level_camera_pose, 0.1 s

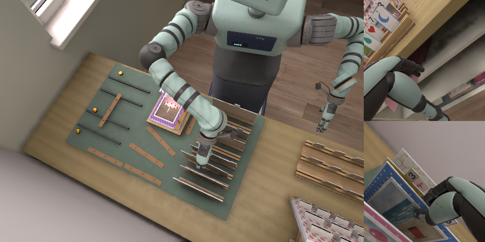R -10 900 200, -1 100 -2, -43 -2 -90, 0, tips 13 32 104, 17 45 105, 3 45 105. L 521 1112 429, 0 100 1, 26 -1 96, 81, tips 13 10 103, 18 -89 104, 3 -90 105. Base. Camera 1832, -10 92 37, 99 10 0
R498725300499600498457498410000t500500500i500500500m500500500 L630778357500600501526499596081t500500500i500500500m500500500 B500500500

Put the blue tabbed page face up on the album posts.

R489720304499600498457498410000t501511496i500493497m500496498 L630778357500600500526500596081
